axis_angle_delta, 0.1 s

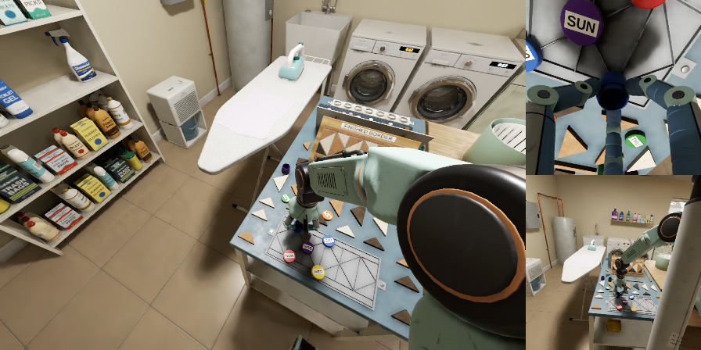R 352 339 41, 0 0 -100, -3 100 0, 28, tips 0 -23 145, 19 11 145, -19 11 145. Base. Camera 38 256 665, 51 38 -77, 60 -80 0

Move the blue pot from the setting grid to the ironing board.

position: 0.0 -0.1 2.2; gripper: 1.3; thumb: 0.0 2.6 -1.5; index: -3.2 -1.8 -2.3; middle: 3.2 -1.9 -2.3
base: 0.0 0.0 0.0
